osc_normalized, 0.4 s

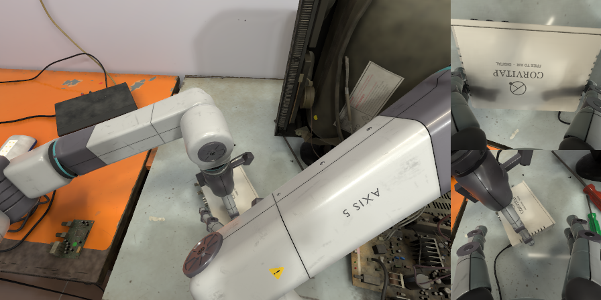R 406 12 96, 73 14 -67, 7 -99 -14, 126, tips 0 -75 146, 12 74 147, -12 74 147. L 481 59 20, 4 -8 -100, -87 -49 0, 126, tips 0 95 131, 12 -93 134, -12 -94 134. Camera 224 11 537, 61 9 -78, 11 -99 -3

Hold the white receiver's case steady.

[0.015, -0.042, -0.159, -0.118, -0.279, 0.280, -1.00, 0.000, 0.000, 0.000, 0.000, 0.000, 0.000, 0.000, 0.000, 0.000, 0.000, 0.001, 0.000, 0.000, 0.000, 0.000, -1.00, 0.000, 0.000, 0.000, 0.000, 0.000, 0.000, 0.000, 0.000, 0.000]
